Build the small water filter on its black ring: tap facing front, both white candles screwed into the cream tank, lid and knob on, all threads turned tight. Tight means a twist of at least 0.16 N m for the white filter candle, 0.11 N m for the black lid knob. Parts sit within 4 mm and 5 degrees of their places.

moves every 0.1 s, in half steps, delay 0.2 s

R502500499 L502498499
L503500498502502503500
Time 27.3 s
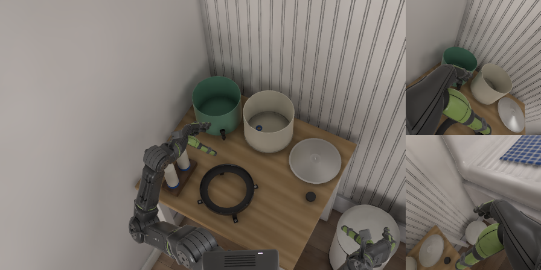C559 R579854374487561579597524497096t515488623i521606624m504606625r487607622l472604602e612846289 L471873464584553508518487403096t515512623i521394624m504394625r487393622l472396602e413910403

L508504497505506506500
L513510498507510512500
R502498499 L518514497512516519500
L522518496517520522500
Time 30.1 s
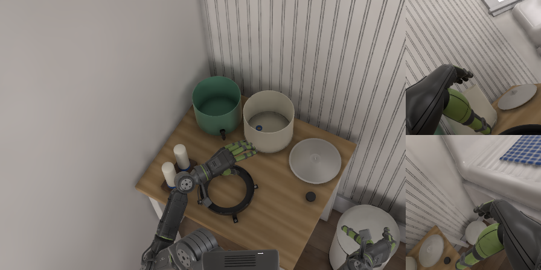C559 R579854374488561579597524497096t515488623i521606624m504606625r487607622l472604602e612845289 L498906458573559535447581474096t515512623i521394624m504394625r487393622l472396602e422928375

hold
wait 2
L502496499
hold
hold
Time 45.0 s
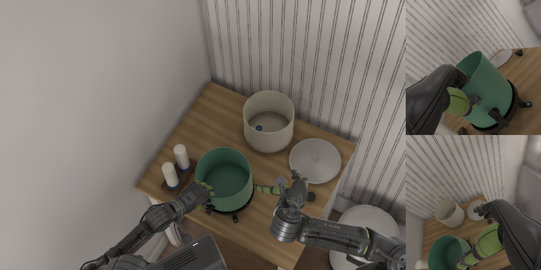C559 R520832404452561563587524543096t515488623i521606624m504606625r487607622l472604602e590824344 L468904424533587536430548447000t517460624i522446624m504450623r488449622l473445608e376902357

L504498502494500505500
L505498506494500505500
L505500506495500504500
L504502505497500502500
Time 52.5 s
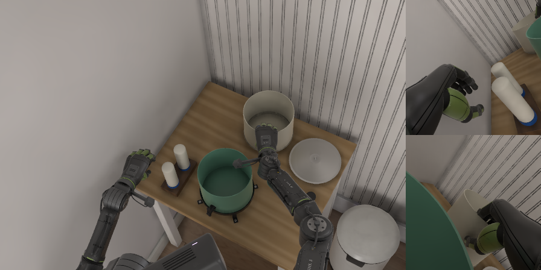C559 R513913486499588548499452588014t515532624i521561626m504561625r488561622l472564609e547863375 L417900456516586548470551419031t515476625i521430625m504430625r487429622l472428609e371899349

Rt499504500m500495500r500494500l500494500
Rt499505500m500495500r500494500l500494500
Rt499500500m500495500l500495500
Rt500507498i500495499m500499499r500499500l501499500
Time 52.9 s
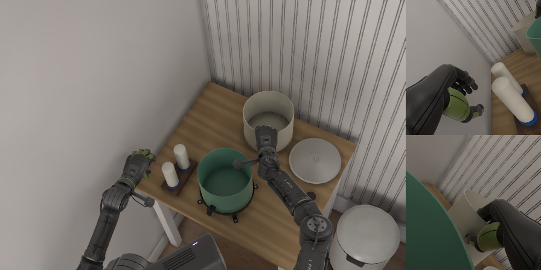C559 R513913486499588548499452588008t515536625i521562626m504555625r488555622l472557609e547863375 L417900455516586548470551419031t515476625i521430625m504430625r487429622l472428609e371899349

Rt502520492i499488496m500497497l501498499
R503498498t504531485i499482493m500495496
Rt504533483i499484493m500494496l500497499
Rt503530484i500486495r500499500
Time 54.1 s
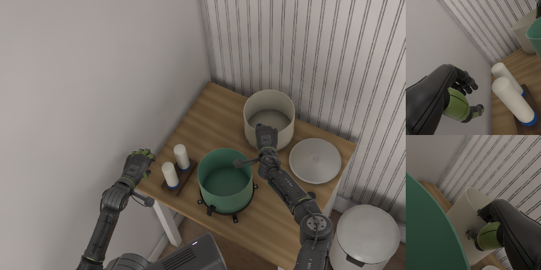C559 R513913486499588547499453588000t517542623i521556624m504550623r487552622l473553609e547862375 L416899456516586548470551419031t515476625i521430625m504430625r487429622l472428609e371899349

R500432497e506452501 L502442496e498454507
R502440496e503456500 L500448497e499456506
R503448498506500498500e500460500 L500454497e500458503
R500454497e497464500 L500458497e500460500
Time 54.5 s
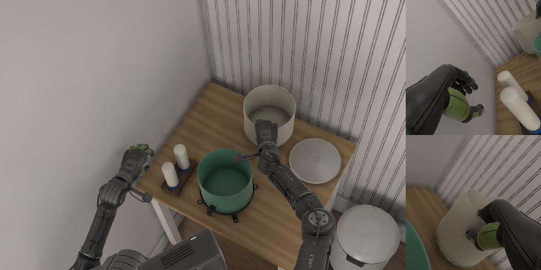C559 R513903486498588547500453588000t517542623i520556624m504549623r488551622l472553609e547853375 L417889456517586549470551420031t515476625i521430625m504430625r487429622l472428609e370892350

R500452497t499528485m501494496l500498499e497462500 L500456497e500458503
R500452497e497462500 L500456497e500458500
R502452496e496462501 L502458496e500458500
R502454496e496462501 L502458496e500458500
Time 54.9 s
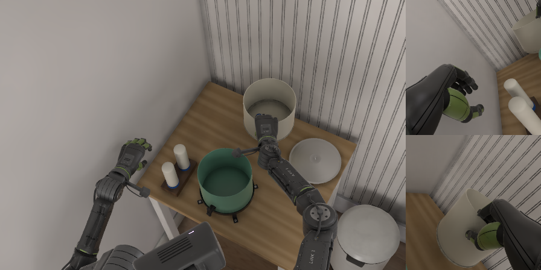C559 R513892486499588548499452588000t517542623i520556624m504549623r488551622l472552609e548841375 L417879456517586548470551419031t515476625i521430625m504430625r487429622l472428609e370880350

R500462497t498528485l500499500e493468500 L500464497e503460498
R500474497e490480500 L500478497e503472498
Re493496500
hold
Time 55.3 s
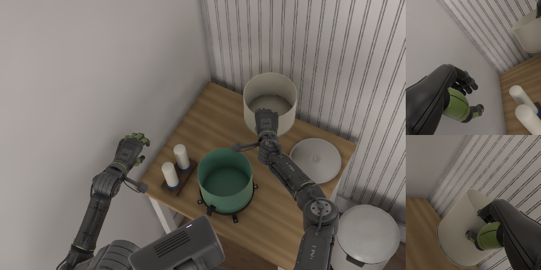C559 R513886486499588548500452588000t517542623i520556624m504549623r488551622l472552609e547835375 L417873456516586548470551419031t515476625i521430625m504430625r487429622l472428609e371873350

Rt497527486i500486495m500493496
hold
hold
R491468482
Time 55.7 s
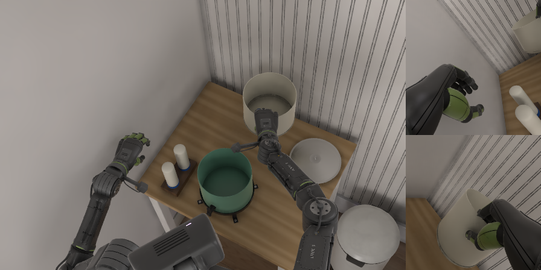C559 R513886486499588548500452588000t517542623i521556625m503549623r488551622l472552609e547834375 L417873456516586548470551419031t515476625i521430625m504430625r487429622l472428609e371872349

R481442464m502493495
R473418450
R467410440
R460410433t496528485e537458492
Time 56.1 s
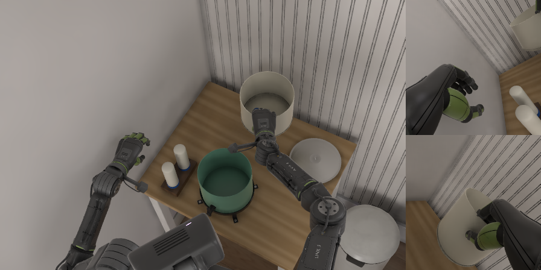C559 R510879482499588548500452588000t517542623i521556625m503548623r487551622l472552609e552832374 L417873456517586548470551419031t515476625i521430625m504430625r487429622l472428609e371872349

R455420426e528462494
R450438420e519472496
R447456412504500499500e510486497 L500496497
R442476406e500498500
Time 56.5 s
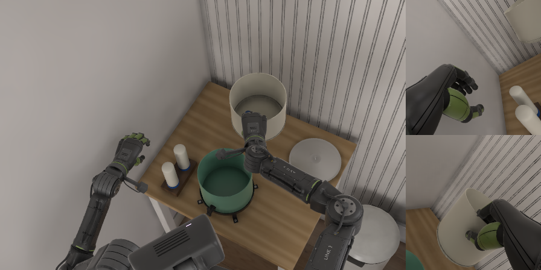C559 R502862467499588548499452588000t517542623i521556625m504548623r487551622l472552609e560823372 L417873456517586548470551419031t515476625i521430625m504430625r487429622l472428609e371872349

R440490403e492506503
R438502404t495527486i499487495m501492495
R438506404
R438504404e465518514
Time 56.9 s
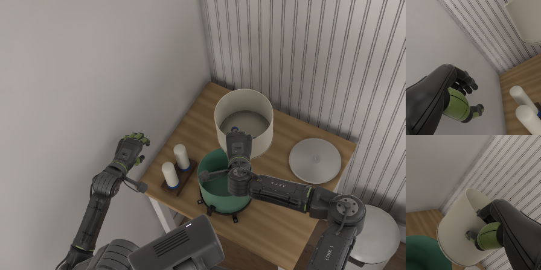C559 R487859445499587549500451587000t517541623i521556625m503548622r487551622l472552609e561823372 L417873456516586548470551419031t515476625i521430625m504430625r487429622l472428609e371872349

R440504407m503491494e458514517
R452502423503500498500e461516514
R465502444e468514511
R483500468e480506507
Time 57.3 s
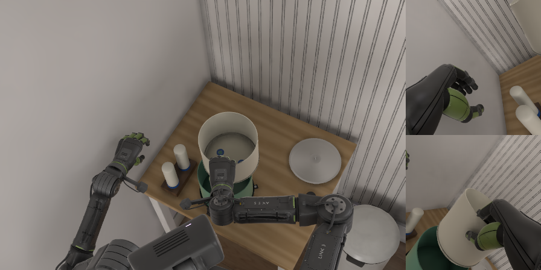C559 R476861428499587549499451587000t516541623i521556625m502548622r487550622l472552609e555826374 L416872456516586548470551419031t515476625i521430625m504430625r487429622l472428609e371872349

R496496488e492500503
Re497496502
R500494497
R499498496t494528486
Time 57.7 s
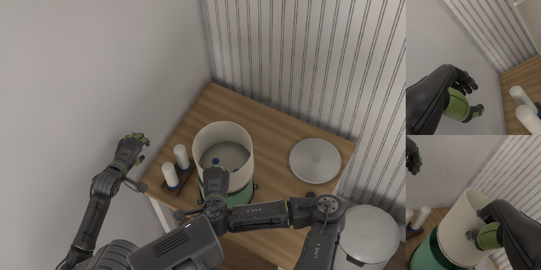C559 R473862423499587549500451587000t516541623i521556625m502548622r487550622l472552609e551828375 L417872456516586548470551419031t515476625i521430625m504430625r487429622l472428609e371872349

R494512495503498498500
R491526494505496496500m503490493
R492526493
R498516494
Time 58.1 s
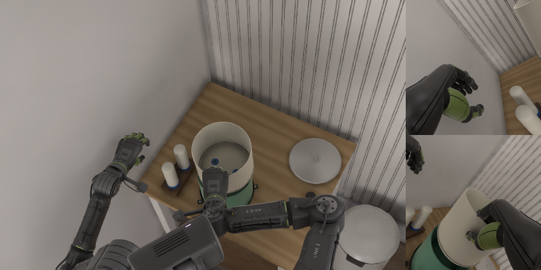C559 R472864423499587549498451587000t516541624i521556625m502548622r487550622l472552609e551829375 L417872456517586548470551419031t515476625i521430625m504430625r487429622l472428609e371872349

R501508494500500500500
R502502496498500501500
R504500502497500502500
R505498506494500502500
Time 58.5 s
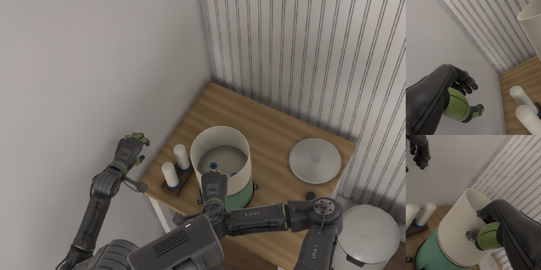C559 R472869422499588548498452588000t516541624i521556625m503548622r488550622l472552609e550832375 L417872456516586548470551419031t515476625i521430625m504430625r487429622l472428609e371872349

R504502505
R503504500
Rt493528485
R502500496
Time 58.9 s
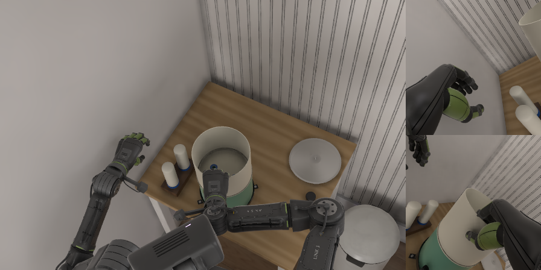C559 R472870424497590543498457590000t516541624i521556625m503548622r488551622l472552609e551832374 L417872456516586548470551419031t515476625i521430625m504430625r487429622l472428609e371872349

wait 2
R500504497
R500508497
Re498500501
R502508499502500499500
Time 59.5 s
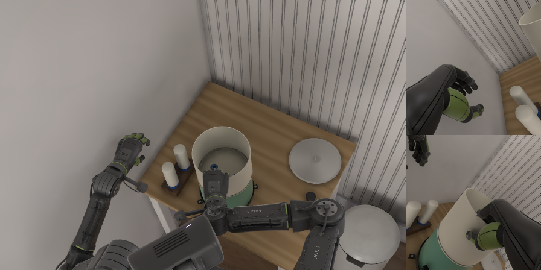C559 R472870424497590544498456590000t516541623i521556625m503548622r488551622l472552609e551833374 L417872455516586548470551419031t515476625i521430625m504430625r487429622l472428609e371872349

R502508499t493526486m502489492l499499500
hold
hold
Rm501490493 Lt500504500i500495501m500504498r500501499
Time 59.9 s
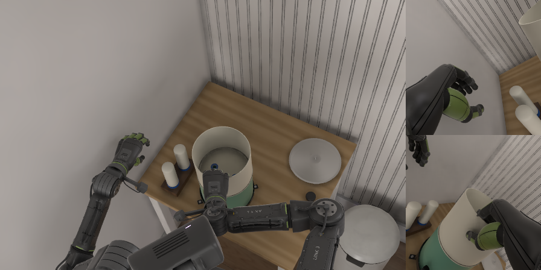C559 R472870423497590544499456590000t516542623i521556625m503548622r488550622l472552609e551832374 L417872455517586548470551419031t515476625i521430625m504430625r487429622l472428609e371872350

Lt500515501i498483502m501516487r501513493l501505499
Lt500527501i496474501m502526467r502527476l505522490
Lt500529499i495474498m502520462r502529456l507531472
Lt500523497i496481496m501509469r503518457l506527458
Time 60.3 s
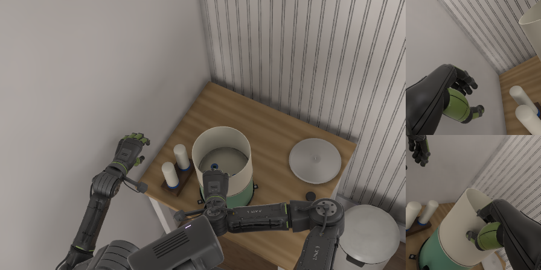C559 R472870423497590544499456590000t516542623i522556625m505548622r488550622l471552609e551832374 L417872455516586548470551419039t515484626i520419627m504441617r488437618l473431608e371872350

Lm501501481r501504470l503512464
Rm500490494l501499500 Lm500501490l500501478
Lm500500494l500499492
Li500497499r500500498l500499497
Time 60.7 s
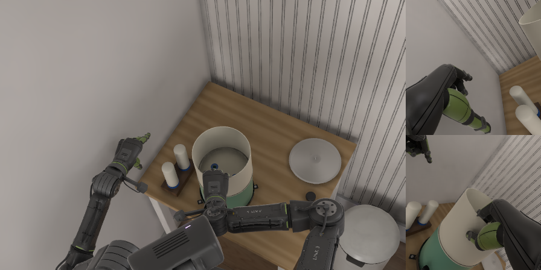C559 R472870423497590544499456590000t516542623i522556625m505549622r488550622l471552609e551832374 L417872455516586548470551419069t515511623i515398625m506456580r490461572l479462568e371872350

Rm498493495 Lm500500499
Lr500500499
hold
R502496499504500499500m502489492l501499499
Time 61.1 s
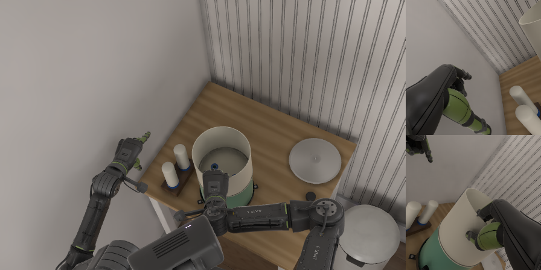C559 R472870423497590544499456590000t516542623i522556625m505549622r488550622l472552609e551832374 L417872455516586548470551419072t515512623i515395624m506456574r490460567l479461560e371872350

Rt493526487m502488492
R502496499
hold
Rm500491494
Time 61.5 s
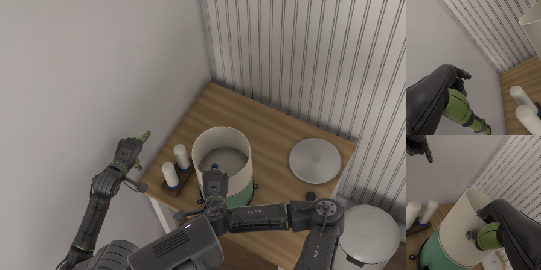C559 R472870424497590544499456590000t516541623i522556625m504548622r488550622l473552609e551832374 L417873456516586548470551419072t515513623i515394624m506456574r490460566l479461560e371872350

R502494496
hold
R500494497m499492495
hold
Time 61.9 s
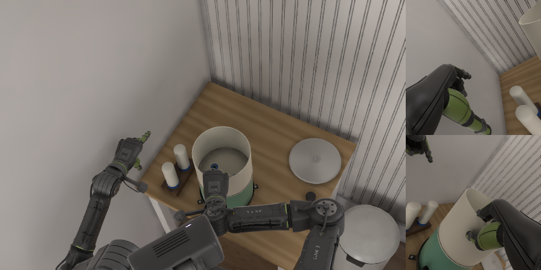C559 R472870423497590544499456590000t516541623i522556625m506549622r488550622l473552609e551832374 L417872456516586548470551419072t515513623i515394624m506456574r490460566l479461560e371872349

R502494496m498493496
hold
hold
Ri498488495m499491494
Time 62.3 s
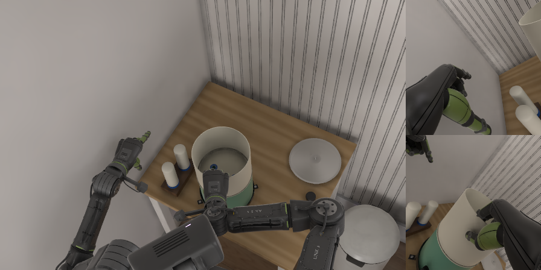C559 R472870423497590544499456590000t516541624i522556625m508549622r488550622l473552609e551832374 L417872456516586548470551419072t515512623i515394624m506456574r490460566l479461560e371872349

R500498497500500500500t494523489i499489496 Lt500493501i500503501
R500504497t497510496i500496498m500497498l500499500 L503502498496498498500t500483502i500511502
R500510497500500500500t500499500i501501500m500501500r500501500l500501500 L509506498491494494500i500511501
R500510497t500497500i501503500m500503500r500503500l500502500 L512514499484488489500t500487500i500513500
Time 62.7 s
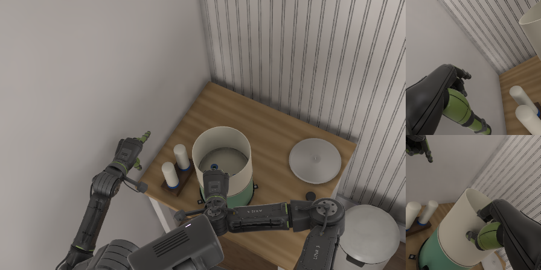C559 R472870424496590543499457590000t516541624i521556625m506549622r488550622l473552609e551832374 L417873456517586548470551419068t515509624i515396624m506456574r490460566l479461560e371872350

R500510497500502500500t499495500i500504500m500504500r500505500l500504500 L516520501479484486500t500490500i500511500
Rt499483500i500513500m500512501r500520501l499518500 L518522501476482485500t500495500i500513500
R502504496502500499500t498481500i500515500m499517502r500518500l500516500 L517522500475482484500t500494500i500506500
R502500496t499488501i499514500r500512499l500510500 L517524500477482480500i500505500
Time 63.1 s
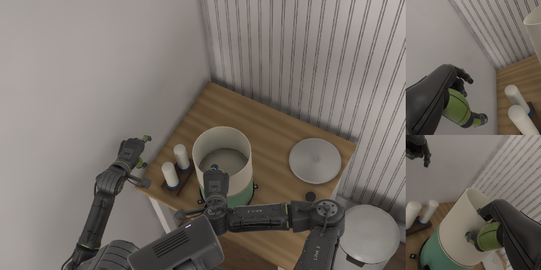C559 R472871424496590543500457590003t517538624i522560625m506552623r488553622l473554609e551833374 L419876456520589540480544412044t515493625i515411625m506456574r490460566l479461560e375875352

R502496496i499501500r500504499l501506500 L517524500480482480500
R500474497499498498500t500501501m499503501l500503500 L516524498480482480500t501500500
R502444496i500495500e502466509 L516524498479482478500t501493499i501509499m500500498r500499498l500500498
R506416495500502500500t500501500e503454510 L517526500480482477500t500499500i500502500m501500500r500500499l500500499
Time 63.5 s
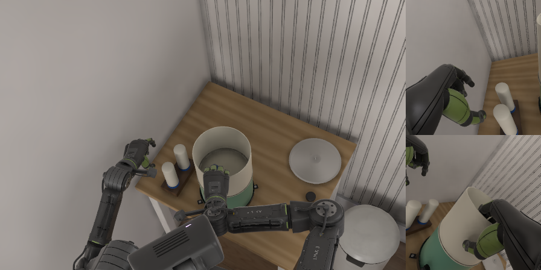C559 R472871424497590543499457590034t515523624i521573625m505569625r487570622l473571609e551832374 L423883456530592526500528404034t515487625i515419625m506456574r490460566l479461560e384880356

R515402494501506502500e510452507 L516526498482482476500i500499500m500500501
R542412486501512504500e523456498 L516524498485482476500m500500501r500500501l500500501
R572432476500522507500 L516524498488484477500
R592450473502530509500 L513520498490486480500
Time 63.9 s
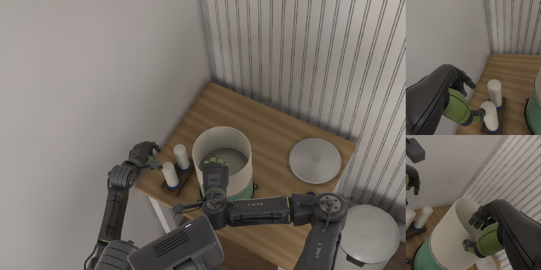C559 R473856423497590543500457590031t515524625i521570625m504570625r487570622l473572609e552825376 L427888456541589519515514402031t515485624i515423625m507457574r490460565l479461559e390883357

R598460471502532509500e552492473 L510512497494490485500
R600464470502532509500e554488469 L503506498497494492500
R600464470503532508500e556488465 L500502497
R600466470504532509500e553492460 L500498497
